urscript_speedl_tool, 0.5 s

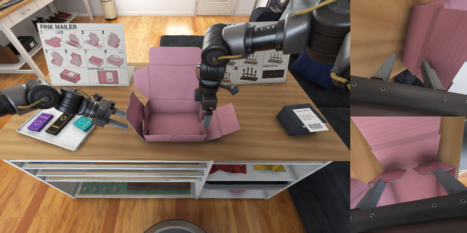R 115 488 431, 1 100 1, 3 0 -100, 107. L -187 508 396, 82 58 1, 58 -82 1, 54. Base. Head 0 50. Camera 579, 0 77 64, 100 0 0

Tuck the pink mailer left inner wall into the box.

speedl(in_tool([-0.002, -0.002, 0.005, 0.01, 0.00, 0.00]), a=5) # right
rq_move(78) # right
speedl(in_tool([0.001, 0.094, 0.070, 0.08, 0.01, 0.00]), a=5) # left
rq_move(116) # left
set_base([0.000, 0.000, 0.000])
set_head([0.00, 0.00])
